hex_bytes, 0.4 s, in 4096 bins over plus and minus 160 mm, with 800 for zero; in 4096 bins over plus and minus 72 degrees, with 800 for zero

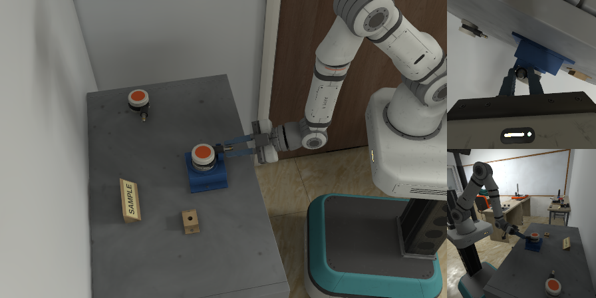R 16 1031 829, -96 29 -1, 16 50 -85, 21. Base. Camera 1094, 0 78 63, 100 0 0

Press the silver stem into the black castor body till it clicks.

7D57F7780800800800716800800800
